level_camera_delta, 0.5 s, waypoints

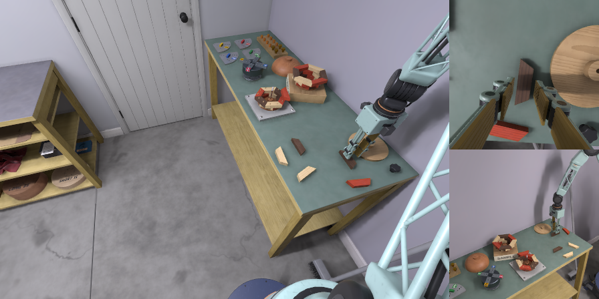R 563 734 565, 0 100 0, 97 0 23, 40. Base. Camera 795, 0 78 62, 100 0 0

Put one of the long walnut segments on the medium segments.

R501530500 B500500500
